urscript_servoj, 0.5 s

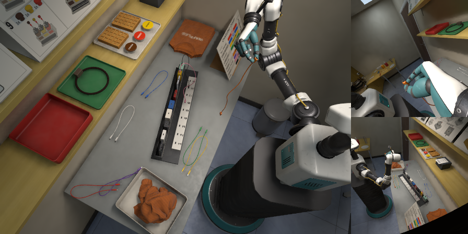R joints 70 66 97 146 -102 57, 287 -283 695, -53 74 -42, 81 58 0, 0, tips 15 39 124, 16 57 125, 7 45 66, -10 42 59, -21 41 53. Torso joints 441. Base. Camera 490 349 1352, 6 -45 -89, -98 -18 2
servoj([1.2269, 1.1433, 1.6902, 2.5431, -1.7755, 1.0019])
rq_move(255)
set_thumb([0.015, 0.039, 0.124])
set_index([0.016, 0.057, 0.125])
set_middle([0.007, 0.045, 0.066])
set_ring([-0.010, 0.042, 0.059])
set_little([-0.021, 0.041, 0.053])
set_torso([0.441])
set_base([0.000, 0.000, 0.0000])

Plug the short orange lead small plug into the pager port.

servoj([1.1328, 1.1748, 1.5816, 2.5132, -1.8358, 0.8460])
set_thumb([0.016, 0.044, 0.122])
set_index([0.016, 0.053, 0.124])
set_base([0.000, 0.000, -0.0002])
